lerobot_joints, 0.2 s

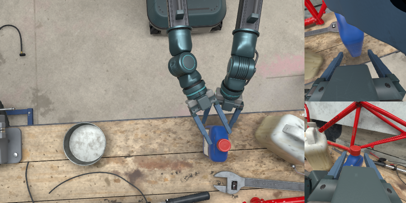R joints -2 110 134 61 -27 -64, 906 -52 217, 88 42 -21, 43 -90 0, 56. L joints -13 126 154 2 -48 -3, 869 -26 92, 65 -17 -74, -26 -97 0, 80. Torso joints 640. Camera 864 -246 1135, -8 0 -100, 6 100 0
{"right_j1.pos": -1.7, "right_j2.pos": 110.3, "right_j3.pos": 134.1, "right_j4.pos": 61.5, "right_j5.pos": -26.6, "right_j6.pos": -64.2, "right_grip.pos": 70, "left_j1.pos": -13.1, "left_j2.pos": 126.1, "left_j3.pos": 154.3, "left_j4.pos": 1.7, "left_j5.pos": -47.8, "left_j6.pos": -2.7, "left_grip.pos": 100, "t1.pos": 640.0}

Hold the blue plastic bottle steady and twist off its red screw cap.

{"right_j1.pos": -2.8, "right_j2.pos": 120.9, "right_j3.pos": 144.5, "right_j4.pos": 60.4, "right_j5.pos": -25.0, "right_j6.pos": -62.8, "right_grip.pos": 70, "left_j1.pos": -13.0, "left_j2.pos": 136.2, "left_j3.pos": 164.3, "left_j4.pos": 2.1, "left_j5.pos": -47.5, "left_j6.pos": -3.4, "left_grip.pos": 100, "t1.pos": 640.0}
